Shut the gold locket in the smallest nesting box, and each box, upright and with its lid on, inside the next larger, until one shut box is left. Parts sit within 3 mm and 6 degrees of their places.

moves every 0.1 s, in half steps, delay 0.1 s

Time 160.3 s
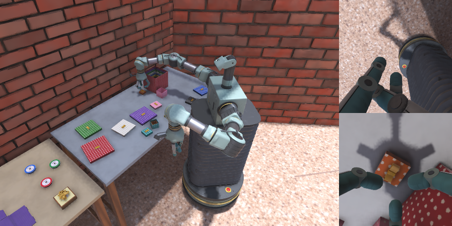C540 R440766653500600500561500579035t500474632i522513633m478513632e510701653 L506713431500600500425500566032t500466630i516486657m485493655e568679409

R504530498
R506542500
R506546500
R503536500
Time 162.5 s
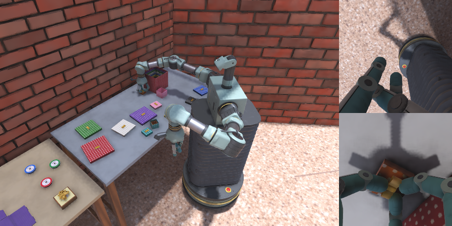C540 R440776652500600500561500579015t500481632i511507632m488507632e510706654 L506713431500600500425500566032t500466630i516486657m485493655e568679409

Ri496497500
Ri496497501
hold
Ri496497500
Rt500503499i499498498m502499499
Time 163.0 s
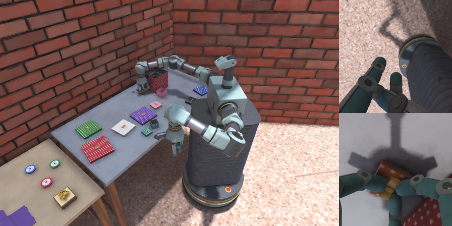C540 R440776653500600500561500579013t500480632i507505633m487507632e510706654 L506713431500600500425500566032t500466630i516486657m485493655e568679409

Rt500505498i497497497m505497497
Rt500507497i495495494m508496495
hold
Rt500507497i494494495
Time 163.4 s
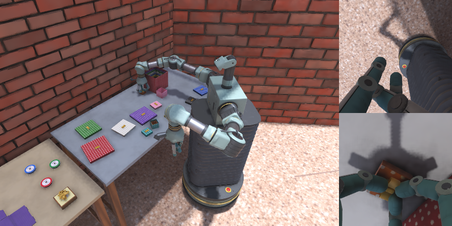C540 R440776652500600500561500579009t500481632i505506631m490506630e510707654 L506713431500600500425500566032t500466630i516486657m485493655e568679409

R504504501
Rt500506498m504497498
hold
hold
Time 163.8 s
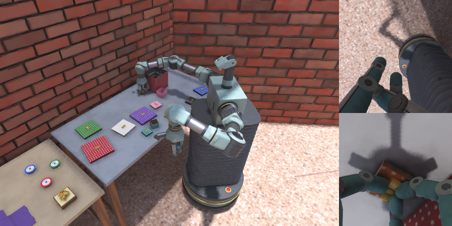C540 R440776652500600500561500579008t500482631i504506631m491506630e510707654 L506713431500600500425500566032t500466630i516486657m485493655e568679409

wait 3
R503488500
R504476496501502499500
R513464468500504500500
R525462433500508500500
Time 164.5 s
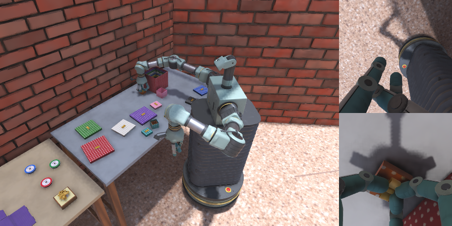C540 R440774652500600500562500579008t500482632i504506632m492506631e510706654 L506713431500600500425500566032t500466630i516486657m485493655e568679409

R536466394500512500500
R542476367500516500500
R546482354500518500500
R547486347500520500500
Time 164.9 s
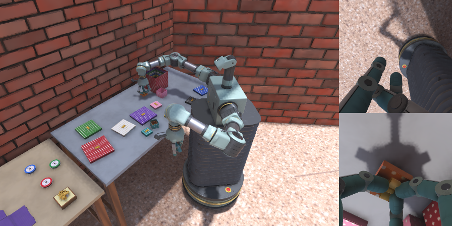C540 R445769634500600500567500574008t500482632i504506632m492506631e512701656 L506713431500600500425500566032t500466630i516486657m485493655e568679409

R547484347500520500500
R550484347500520500500
R549484348500520500500
R549486348500520500500
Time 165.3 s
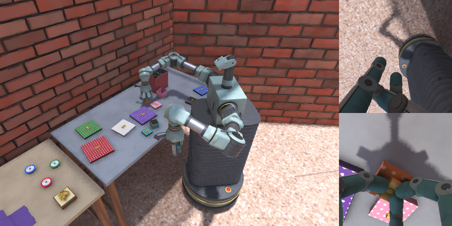C540 R453767608500600501575500566008t500482632i504506632m492506631e509699652 L506713431500600500425500566032t500466630i516486657m485493655e568679409

R549486348499520501500i495492495
R549486348499518501500
R549486348499518501500
R549486351499518499500
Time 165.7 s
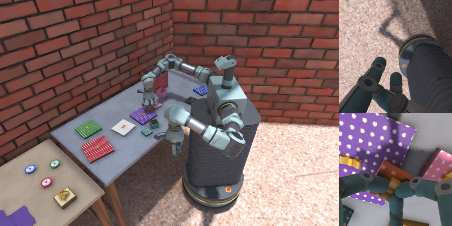C540 R461765581499600501582500557008t500482632i504506632m492506631e503698641 L506713431500600500425500566032t500466630i516486657m485493655e568679409

R548486355499518499500
R545488364499518499500
R540488381500516500500
R534492403500514500500
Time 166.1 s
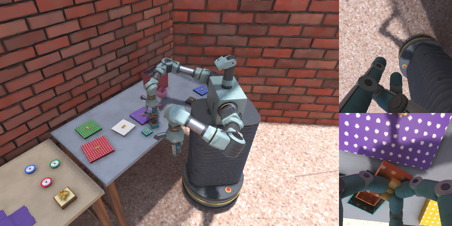C540 R469763557500600501588500548008t500482632i504506632m492506631e496697623 L506714431500600500425500566032t500466630i516486657m485493655e568679409

R522500433
R514508461
R507510484497502500500
R504504496
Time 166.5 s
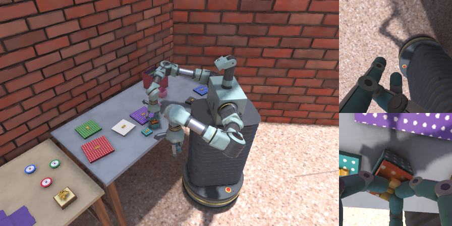C540 R472764545500600501590500544008t500482632i504506632m492506631e493697612 L506713431500600500425500566032t500466630i516486657m485493655e568679409

hold
hold
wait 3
R500498506
hold
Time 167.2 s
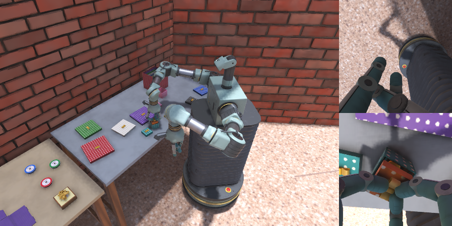C540 R472764544500600500590500543008t500482632i504506632m492506631e493698612 L506713431500600500425500566032t500466630i516486657m485493655e568679409

hold
R503498503501500501500
hold
hold
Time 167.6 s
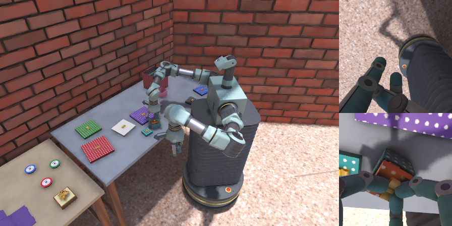C540 R472764545500600500590500543008t500482632i504506632m492506631e493698612 L506713431500600500425500566032t500466630i516486657m485493655e568679409

hold
hold
R501502501500500497500
R501504501
R501506501
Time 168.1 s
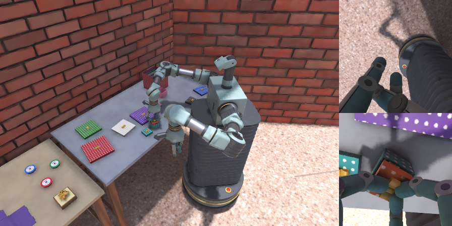C540 R472764545499600501590500543008t500482632i504506632m492506631e493698612 L506713431500600500425500566032t500466630i516486657m485493655e568679409

R503508503
R503510503
R504512504i496491494
R504512504
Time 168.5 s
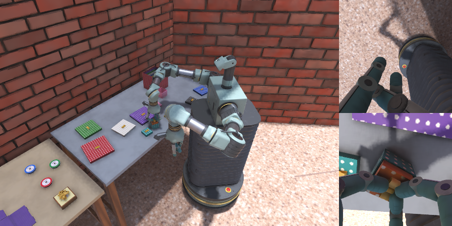C540 R472766545501600501590499543008t500482632i504506632m492506631e493699611 L506713431500600500425500566032t500466630i516486657m485493655e568679409

R503512503
R501512501
R503508500
R503504500
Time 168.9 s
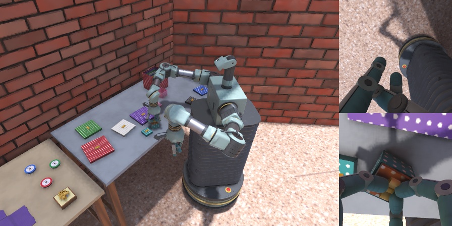C540 R472769545501600501590499543008t500482632i505506632m492506631e492701612 L506713431500600500425500566032t500466630i516486657m485493655e568679409

hold
R501498501
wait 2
Rt500503498i497495497m502498498
R501496501t500501500i500499500m501500500
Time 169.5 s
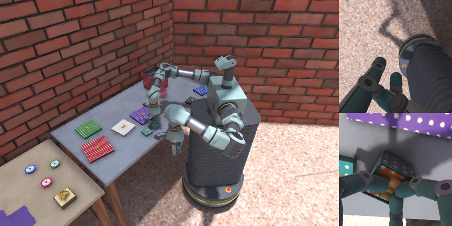C540 R473769545501600501590499543008t500482632i505506632m492506631e492701611 L506713431500600500425500566032t500466630i516486657m485493655e568679409

R501494501t500499500i501501500m499501500
R501492501t500497500i503501500m497501500
R503480503t500496500i503502500m496502500
R503468503t500496500i504502500m496502500
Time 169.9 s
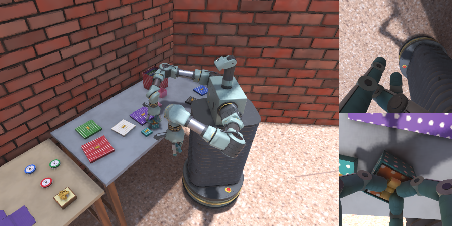C540 R472769545501600501590499543012t500479632i506507632m490507631e492701611 L506713431500600500425500566032t500466630i516486657m485493655e568679409

R503454503t500499500i506503500m496502501
R503448503t500502500i508503500m496502501
R501452501t500504500i507502500
R501464501m497501501
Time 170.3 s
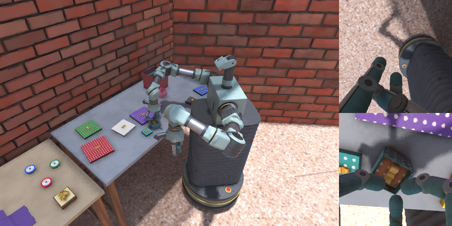C540 R473762545500600501590499543021t500478632i513510632m485509632e493697611 L506713431500600500425500566032t500466630i516486657m485493655e568679409

R501478501
Ri501500500
hold
hold
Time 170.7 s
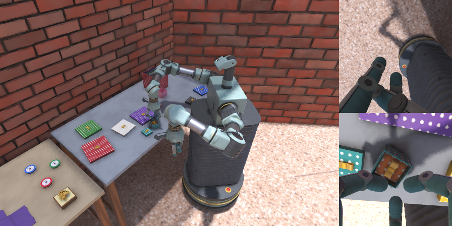C540 R472758545501600501590499543023t500481632i516510632m483510632e494694611 L506713431500600500425500566032t500466630i516486657m485493655e568679409

Ri500500501
Rt500508504i497498502m503498502
Rt500525507i499501515m500500515
Rt500540503i501504521m498501521
Rt500541495i496501517m502498517
Rt500528491i495500508m503497508
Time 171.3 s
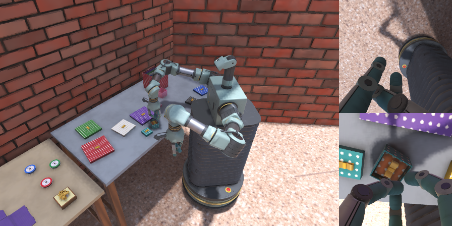C540 R472758545501600501590499543022t500511640i518514651m480511651e494694611 L506713431500600500425500566032t500466630i516486657m485493655e568679409

Rt500515492
Rt500505496i496498500m504497500
Rt500503497i499500500m501499500
R503496503500498500500t500502498
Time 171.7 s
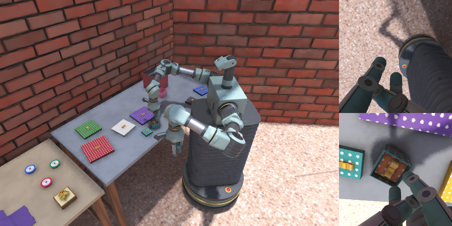C540 R472758545501600501590499543028t500532631i513512655m485508655e494694611 L506713431500600500425500566032t500466630i516486657m485493655e568679409

R501496501500488500500
R503494500500476500500
R501492499500454500500
R501490496500436500500
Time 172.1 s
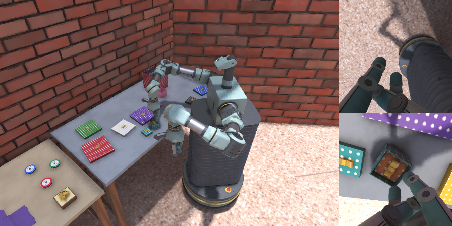C540 R473758545501600501586499551030t500534630i513513655m485508655e494694611 L506713431500600500425500566032t500466630i516486657m485493655e568679409

R501488496499424501500
R501488496499418501500
R501488496500414500500
R500488494500414500500
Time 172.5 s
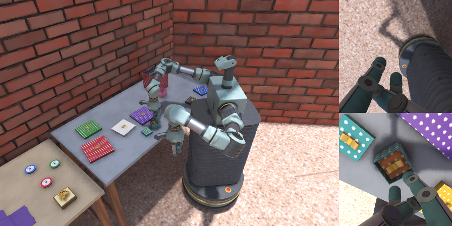C540 R472756543500600501556499583030t500534630i513513655m485508655e494691610 L506713431500600500425500566032t500466630i516486657m485493655e568679409

R501488493499414499500
R501488493499414499500
R503488494499416499500
R501488496500422500500
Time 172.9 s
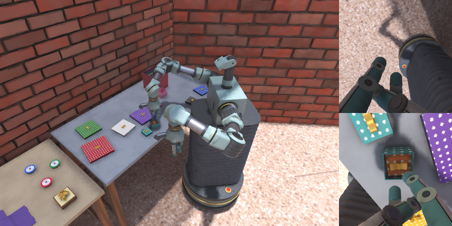C540 R472755542500600501508499600030t500534630i513513655m485508655e495688608 L506713431500600500425500566032t500466630i516486657m485493655e568679409

R501490496500432500500
R501492499500444500500
R501494499499460499500
R501494501500472500500
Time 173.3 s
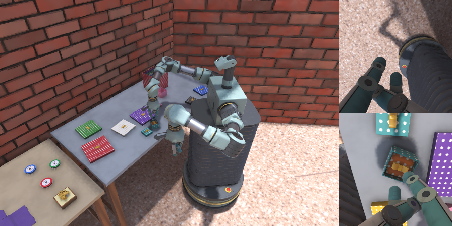C540 R472754541500600501469499595030t500534630i513513655m485508655e495686607 L506713431500600500425500566032t500466630i516486657m485493655e568679409

hold
R501496501
R501498501499498501500
hold
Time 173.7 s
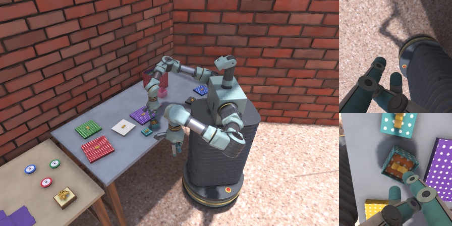C540 R472753541500600501461499592030t500534630i513513655m485508655e495686607 L506713431500600500425500566032t500466630i516486657m485493655e568679409

hold
hold
R503516503
R503536503
R503552503
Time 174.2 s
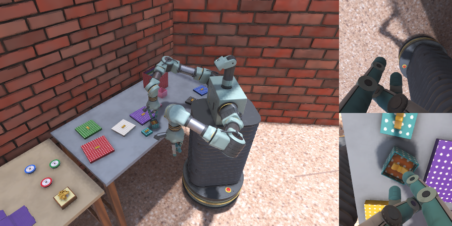C540 R472754541499600500460500592030t500534630i513513655m485508655e495686607 L506713431500600500425500566032t500466630i516486657m485493655e568679409

R503554503
R503546503499500499500
R503532503
R501518501
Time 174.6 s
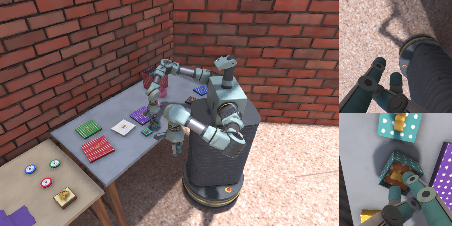C540 R472763541500600500460500592030t500534630i513513655m485508655e494692607 L506713431500600500425500566032t500466630i516486657m485493655e568679409

R501506501500500500500
hold
hold
Ri506499500m496503500
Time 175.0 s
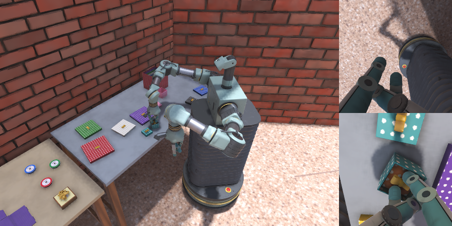C540 R472765541500600500460500592030t500534630i513513655m485508655e493693607 L506713431500600500425500566032t500466630i516486657m485493655e568679409

hold
Ri506499500m496503500
Ri509502501m490506502
Ri512503502
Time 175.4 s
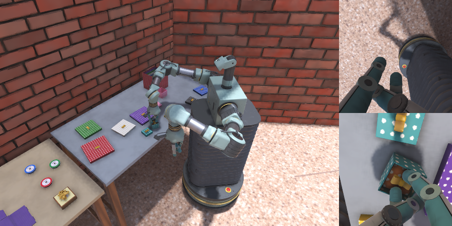C540 R472765541500600500460500592032t500534630i516511655m484510654e493693607 L506713431500600500425500566032t500466630i516486657m485493655e568679409

Ri513501502m489504502
R503498503i514499502m487502502
Ri515499502m485499502
Ri515499502
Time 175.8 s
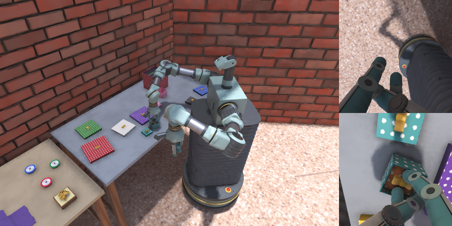C540 R472765541500600500460500592033t500534630i516511655m484513655e493693607 L506713431500600500425500566032t500466630i516486657m485493655e568679409

Ri515499502m485499502
hold
hold
R501484501
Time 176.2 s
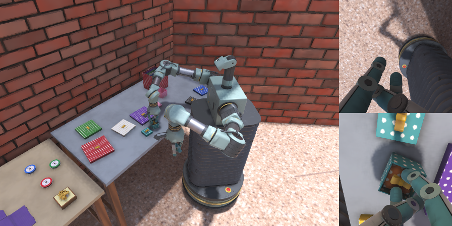C540 R472765541500600500460500592031t500534630i516509654m484510655e493693607 L506713431500600500425500566032t500466630i516486657m485493655e568679409

R503472503
R503462506
R505464515500498500500
R505470535500496500500
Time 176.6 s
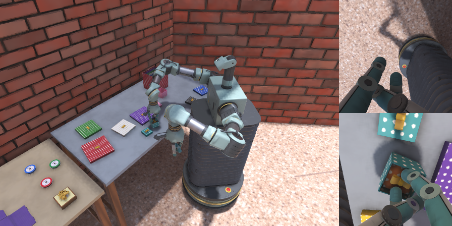C540 R472761541500600500460500592031t500534630i516509654m484510655e494691607 L506713431500600500425500566032t500466630i516486657m485493655e568679409

R509478555500494500500
R511482579500492500500
R513482600500490500500
R517480623500488500500
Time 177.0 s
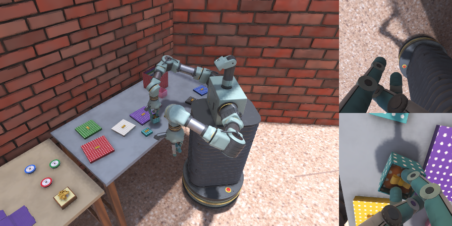C540 R473758551500600500457500590031t500534630i516509654m484510655e496688615 L506713431500600500425500566032t500466630i516486657m485493655e568679409

R520478639500486500500
R522476652500486500500
R522476658500484500500
R522476661500484500500
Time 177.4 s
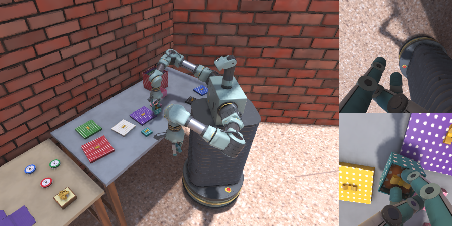C540 R476754574500600500450500586031t500534630i516509654m484510655e503686636 L506713431500600500425500566032t500466630i516486657m485493655e568679409

R524476662501484499500
R524476662501484499500
R522476661501484499500
R522476655500484500500
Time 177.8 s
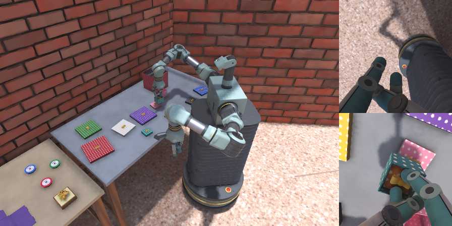C540 R480751602500600500442500581031t500534630i516509654m484510655e518685657 L506713431500600500425500566032t500466630i516486657m485493655e568679409

R520476645500484500500
R518480630501486499500
R516482611503488500500
R513486589503490500500
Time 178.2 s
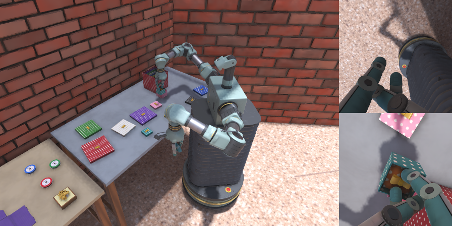C540 R483747626500600499435501576031t500534630i516509654m484510655e535688672 L506713431500600500425500566032t500466630i516486657m485493655e568679409

R511490568
R507498545501496499500
R504506525
R503508511
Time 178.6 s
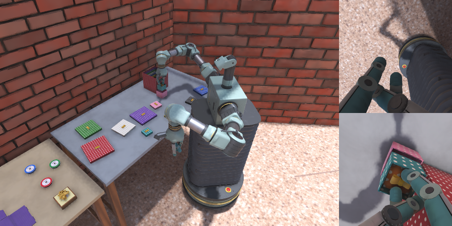C540 R484746638500600500432501573031t500534630i516509654m484510655e542690677 L506713431500600500425500566032t500466630i516486657m485493655e568679409

hold
hold
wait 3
R501496499
R503496497
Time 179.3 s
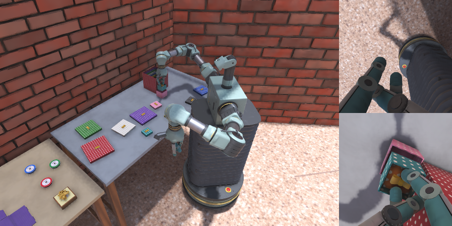C540 R484748638501600500432500573031t500534630i516509654m484510655e543691678 L506713431500600500425500566032t500466630i516486657m485493655e568679409

hold
hold
hold
R500508500503500503500
R500520500504498504500
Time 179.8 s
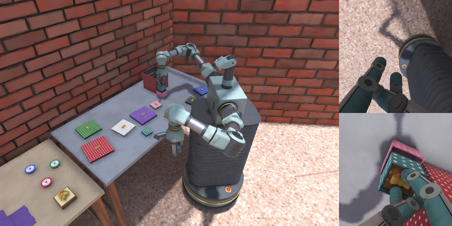C540 R485747638501600500432500573031t500534630i516509654m484510655e543691677 L506713431500600500425500566032t500466630i516486657m485493655e568679409

R501532499
R503542500
R503550500501498501500
R503556500499496501500
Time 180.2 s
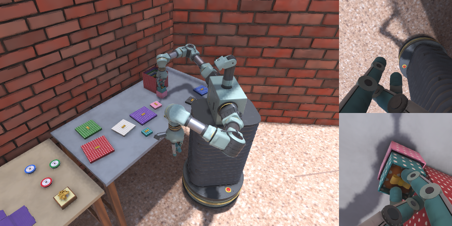C540 R484753638499600502431498572031t500534630i516509654m484510655e542693678 L506713431500600500425500566032t500466630i516486657m485493655e568679409

R503552500499494501500
R503544500
R501530499
R501520499
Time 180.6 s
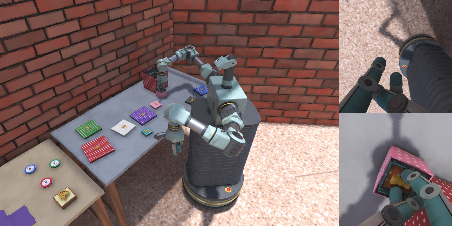C540 R484762638499600502429498571031t500534630i516509654m484510655e542697679 L506713431500600500425500566032t500466630i516486657m485493655e568679409

R503510500
R501504501
hold
hold
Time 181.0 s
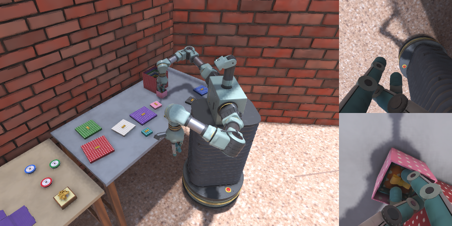C540 R484765638499600502429498570031t500534630i516509654m484510655e542698679 L506713431500600500425500566032t500466630i516486657m485493655e568679409

hold
R503496500i500505502m498500501
R503492500i499505502m498499502
R503476500i496504501
R503460500i496501499m500497500
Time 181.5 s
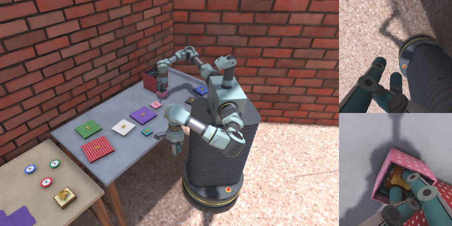C540 R484765638499600502429498570032t500534630i515513656m484510655e542698679 L506713431500600500425500566032t500466630i516486657m485493655e568679409

R501442499i495499499m500498500
R501434499i499499499m502499499
R501440499i502499500
R503454500e498474493
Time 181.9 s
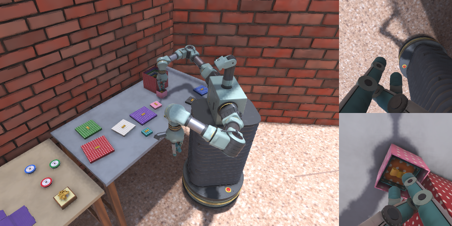C540 R484757638498600502429498570030t500534630i511513656m483508656e542695678 L506713431500600500425500566032t500466630i516486657m485493655e568679409

R503474500t500501499i499498499
Ri503502501
Ri504502501
Rt500500501
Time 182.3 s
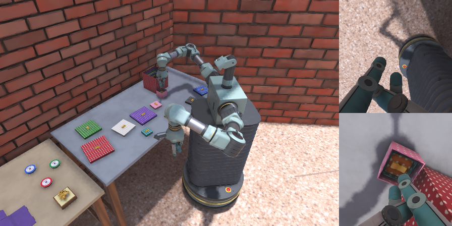C540 R484751638498600502429498570026t500534629i507509654m485508655e543692678 L506713431500600500425500566032t500466630i516486657m485493655e568679409

Ri504503501
Ri503502500
Rt500495505i505503501m497502501
Rt500470519i519509502m483510502
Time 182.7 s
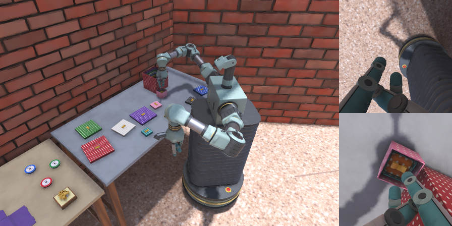C540 R484751638499600502429498570029t500534630i512512656m485508655e543692678 L506713431500600500425500566032t500466630i516486657m485493655e568679409

Rt500439526i535517500m465521499
Rt500410518i549524492m456526494
Rt500413501i538518492m460524490
Rt500441490i524512492m474516491
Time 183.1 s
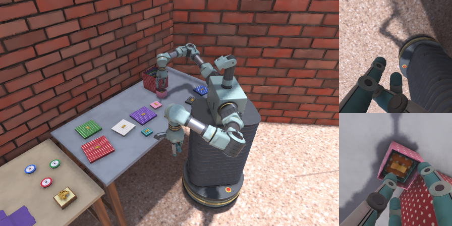C540 R484751638499600502429498570067t500477657i543527656m456525656e543692678 L506713431500600500425500566032t500466630i516486657m485493655e568679409

Rt500476492i514507494
Rt500489495
hold
R500498492500506500500t500509499i495497499m506496499
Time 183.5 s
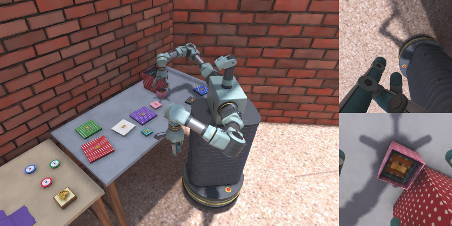C540 R484751638499600502429498570142t500420648i569540648m430540647e543692678 L506713431500600500425500566032t500466630i516486657m485493655e568679409

R496500477500518500500t500513499i491495499m509494499
R491502454500538500500t500512499i491495499m509495499
R486506427500558500500t500508499i491495499m509495499
R483510407500574500500t500506500i490494500m510494500
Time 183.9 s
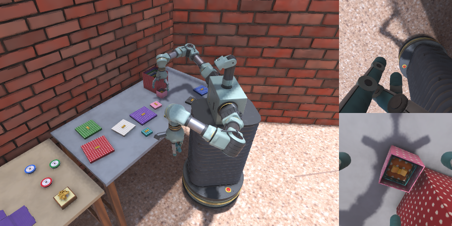C540 R483751635499600502436498577124t500430647i561535647m439535647e540692676 L506713431500600500425500566032t500466630i516486657m485493655e568679409

R480510396500582500500t500505500i489494500m510494500
R478512392500588500500t500505500i489494500m511494500
R479512390499590501500t500506500i489494500m511494500
R479512390499590501500t500508500i489494500m511494500
